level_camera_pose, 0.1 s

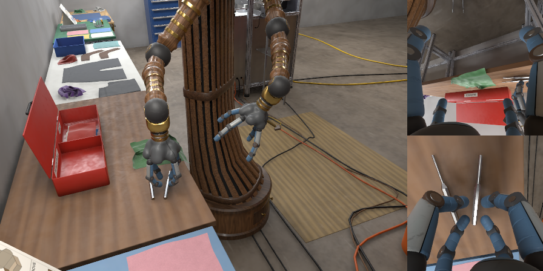R -165 702 883, 0 100 1, 75 0 -66, 39, tips 0 -29 178, 29 0 178, 0 29 178, -29 0 178. L 109 656 1085, -57 82 7, 48 40 -78, 195, tips 0 109 179, 110 0 179, 0 -110 179, -110 0 179. Base. Camera 1599, -2 51 86, 100 3 0
R459676471500600501575500434039t500500500i500500500m500500500r500500500 L527664521443582507548540422195t500500500i500500500m500500500r500500500 B500500500

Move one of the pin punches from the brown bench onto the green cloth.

R459677470500600501572501431031t500502499i497500499m500497499r503500499
